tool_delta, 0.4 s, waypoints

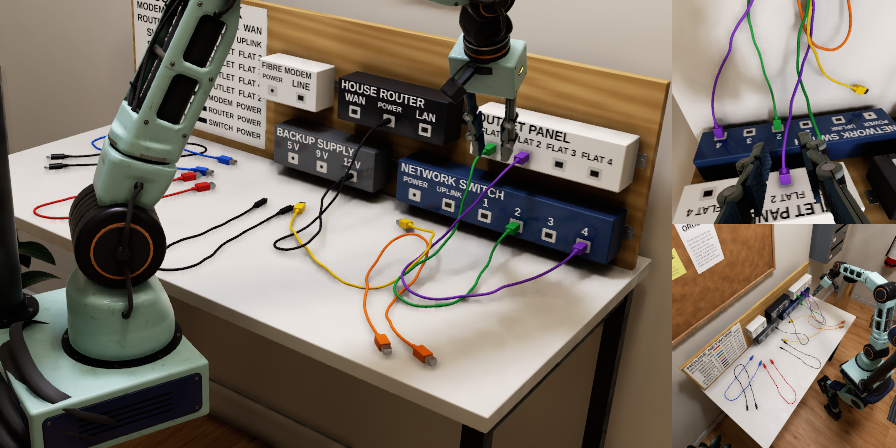R 256 467 1367, 20 89 40, -89 -1 45, 32. Base. Camera 1492, 2 41 91, 100 -4 0

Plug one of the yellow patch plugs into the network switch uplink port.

R503569503487501473500 B500500500
